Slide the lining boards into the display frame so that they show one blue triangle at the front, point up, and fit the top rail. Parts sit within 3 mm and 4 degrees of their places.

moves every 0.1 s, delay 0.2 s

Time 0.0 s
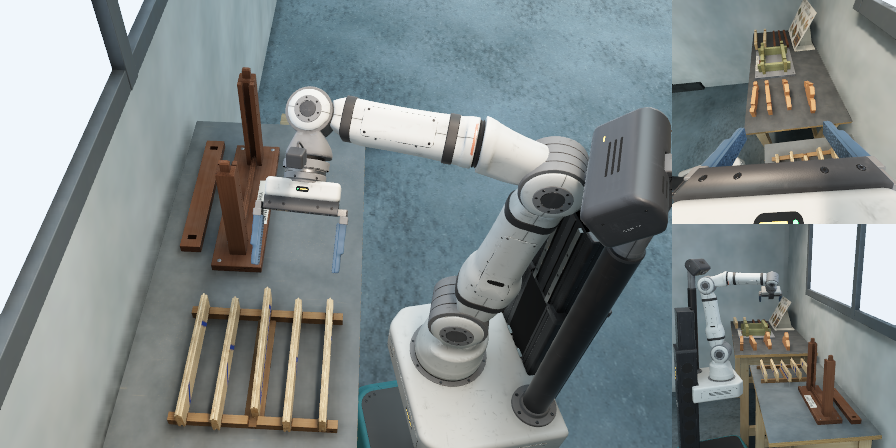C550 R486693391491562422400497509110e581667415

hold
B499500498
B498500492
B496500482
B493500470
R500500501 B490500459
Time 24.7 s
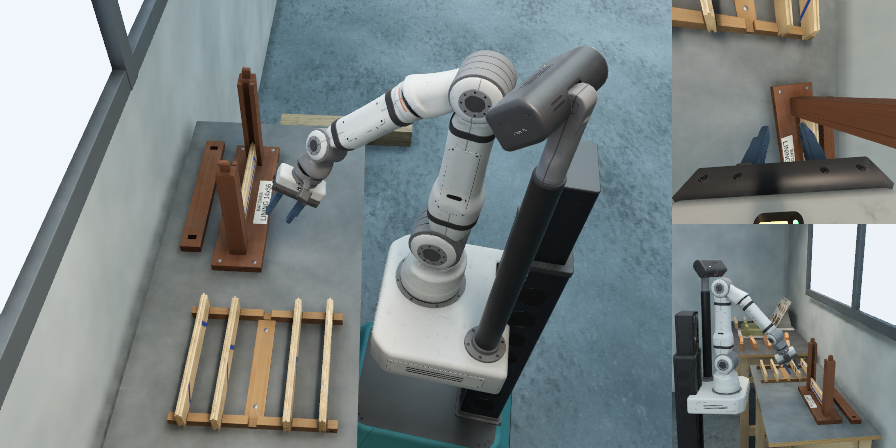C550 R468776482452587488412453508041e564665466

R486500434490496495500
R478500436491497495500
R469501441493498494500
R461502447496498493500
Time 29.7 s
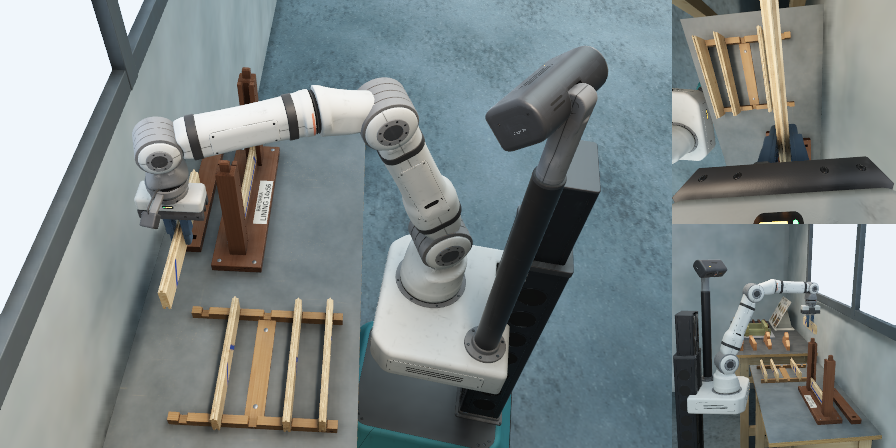C550 R432725435500600500400500504013e521673459

R510497566
R511500567
R511500567
R510500567
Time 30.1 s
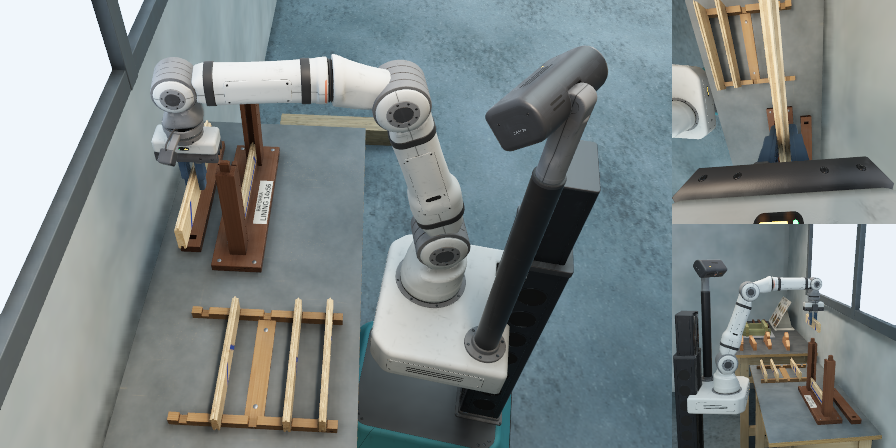C550 R437719466500600500400500504013e530669468

R510501567
R511501568
R511501568
R510503564
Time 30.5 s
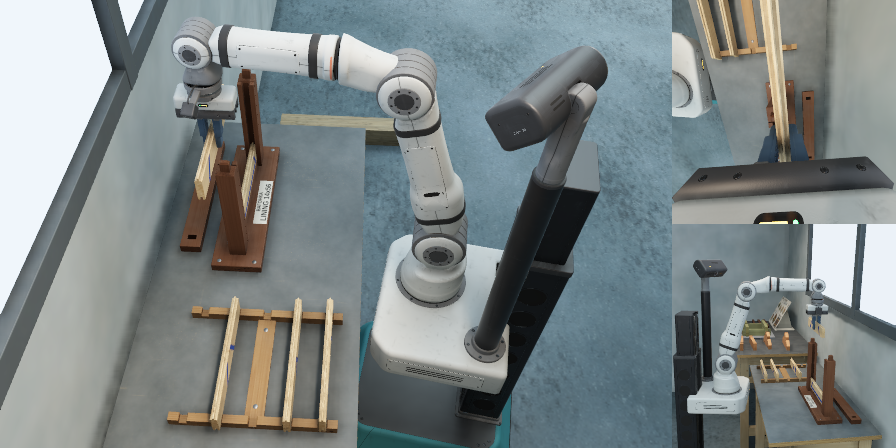C550 R441719491500600500400500504013e531669473

R508506558
R506509546
R503512531
R501510516
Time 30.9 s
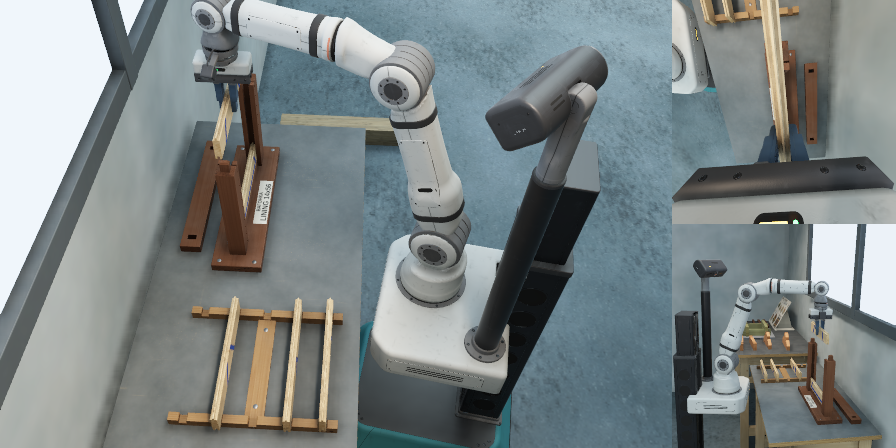C550 R445720521500600500400500504013e528671483

hold
R500501501
hold
hold
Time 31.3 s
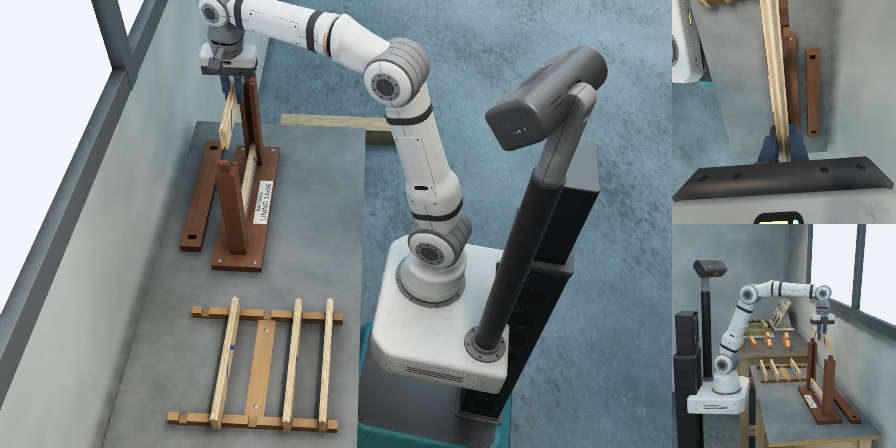C550 R446724527501600500400501504013e528671484

R500509500
R500519500
R500524500
R500523499
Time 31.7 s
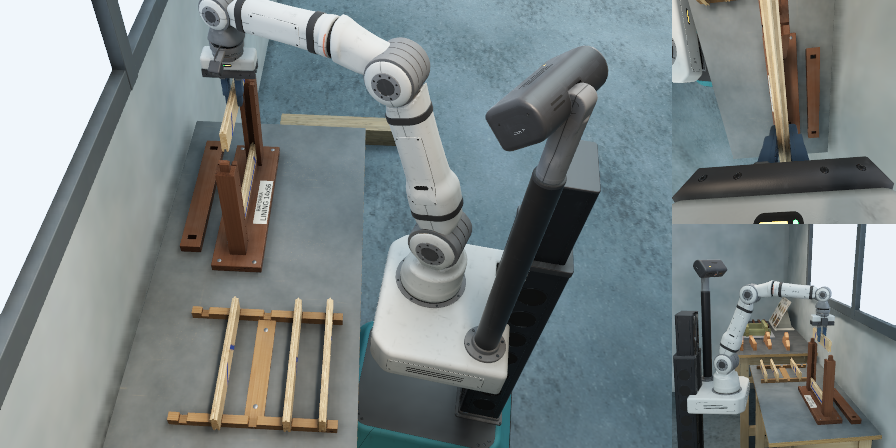C550 R446728527501600500400501504013e528671484

R500519499
R500514500
R500507500
hold
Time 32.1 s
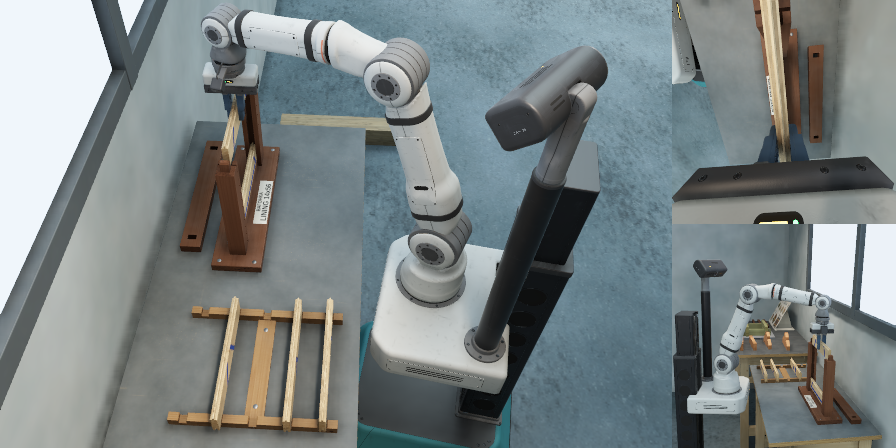C550 R445736527501600500400501504013e528671484

hold
hold
R500509500
R500521500
R500534500
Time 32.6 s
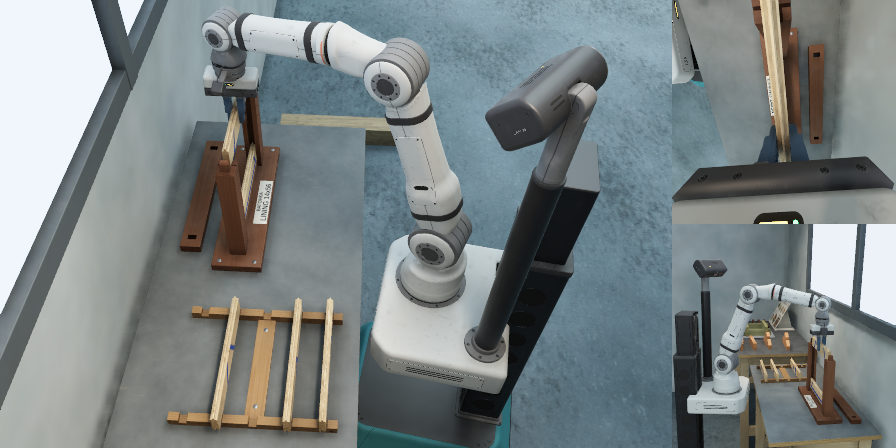C550 R445737527501600500400501504013e527671484

R500545500499500500500
R500552500
R500553501
R500553500
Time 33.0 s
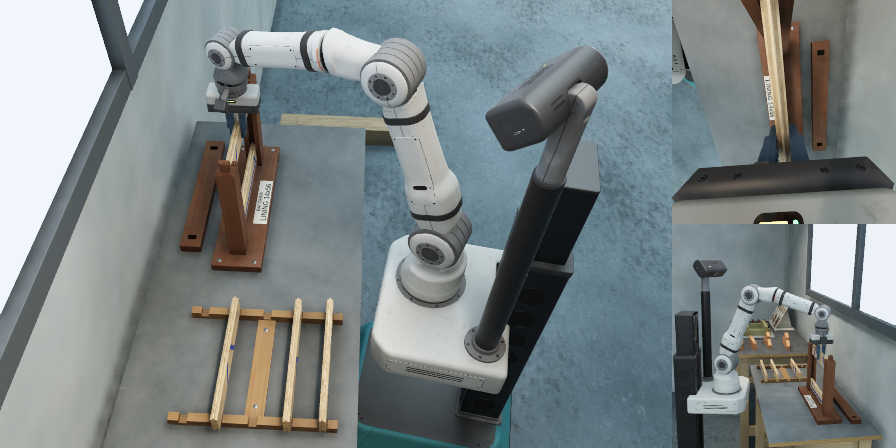C550 R445751527501600500400501504013e525672485

R500550500
R501540499
R501529500
R500520500
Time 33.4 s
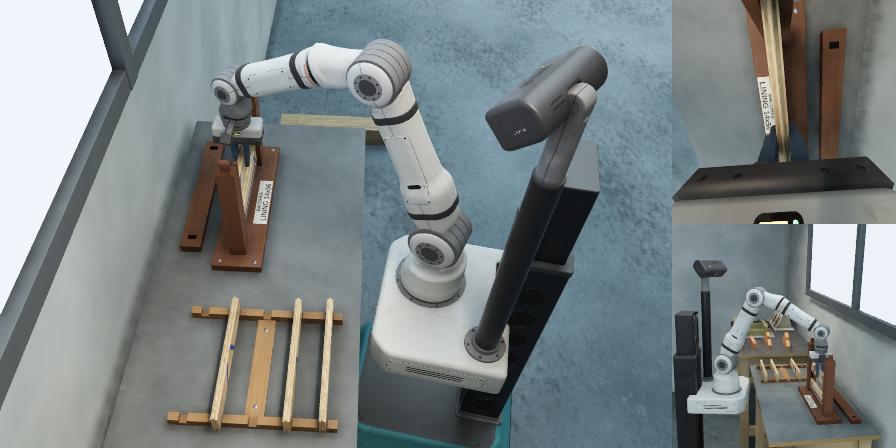C550 R445774527501600499400501504014e519675489

R500513500
R500506500
hold
hold
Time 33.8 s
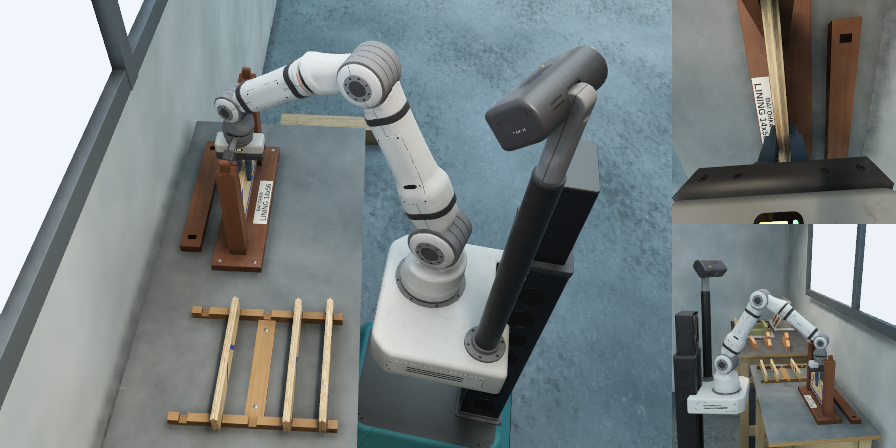C550 R445784527500600499400501504014e516677490

R500503500500500500528
hold
hold
R500501500
hold
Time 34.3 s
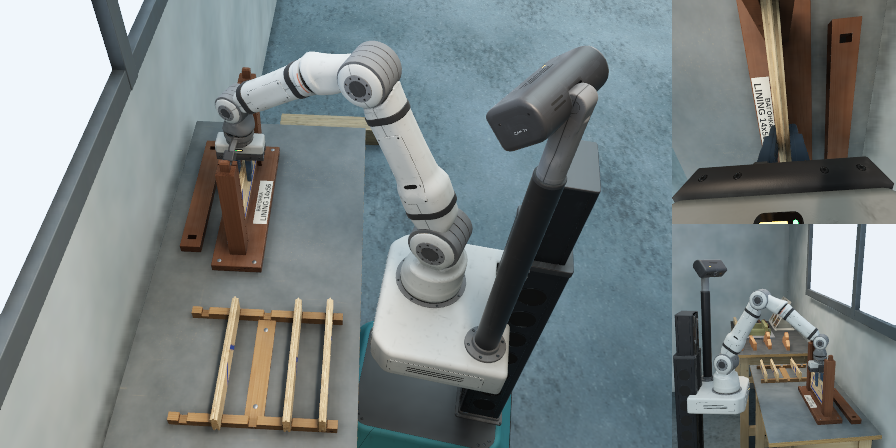C550 R446785527500600499400500504023e515678491

hold
hold
hold
R500494500
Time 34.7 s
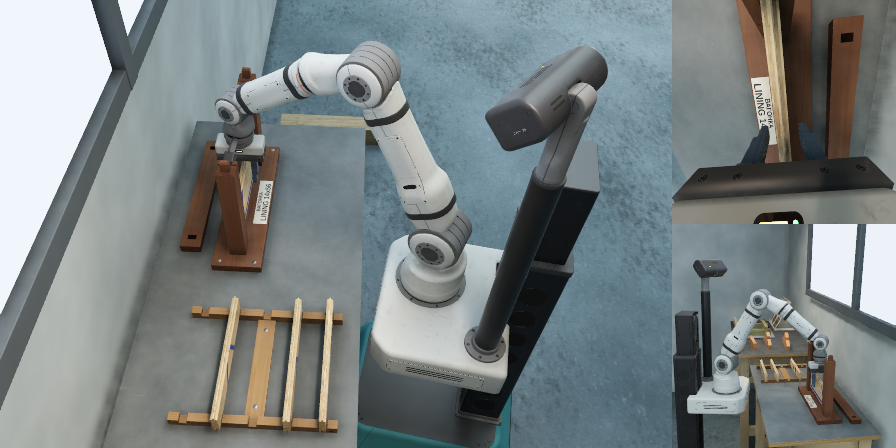C550 R446785527500600499400500504041e516677491

R500485500
R501473500
R502462499
R509460495500500501500
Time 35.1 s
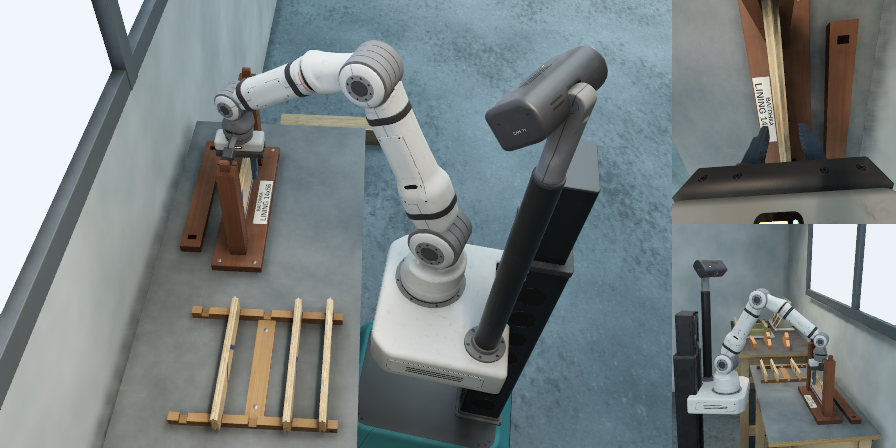C550 R446781527500600499400500504041e517677490

R520469488499500503500
R533481479498500505500
R543492470498500508500
R545500459497500510500
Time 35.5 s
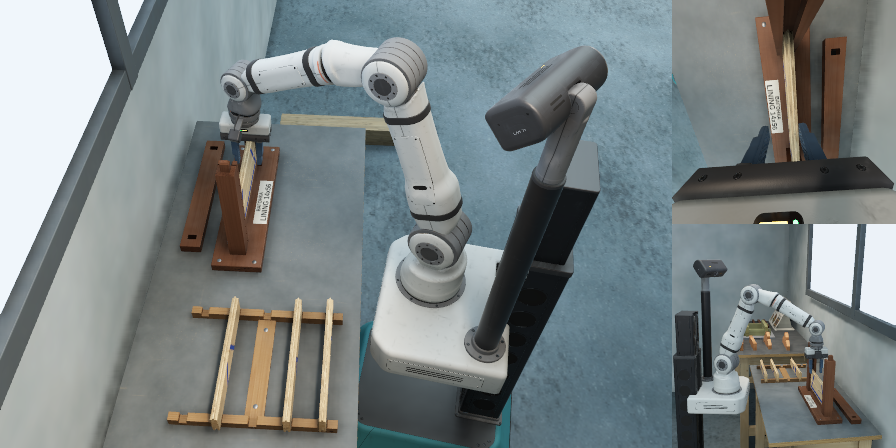C550 R452766523497600498400497504041e527672485

R540503450495500512500
R531505443493500511500
R523507438491499509500
R518508435490499506500
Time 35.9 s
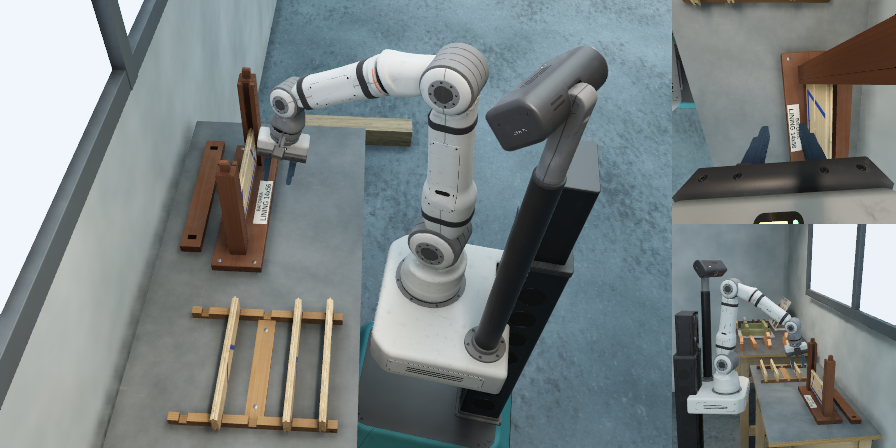C550 R470766505481598493402481505041e551665472

R516508434490499503500
R516508433491499499500
R516509433492498496500
R517509434494498493500
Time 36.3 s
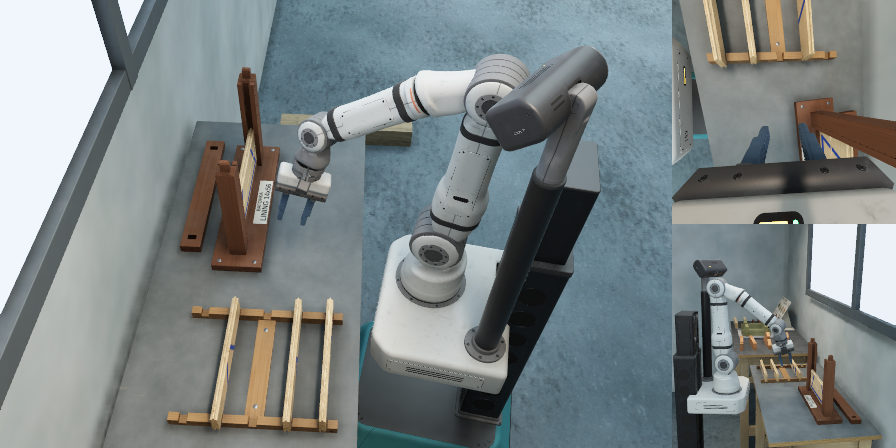C550 R478769477474594480404475507041e568666464

R518509434496498491500
R518509434500499490500
R518509435504499489500
R518510436507499490500
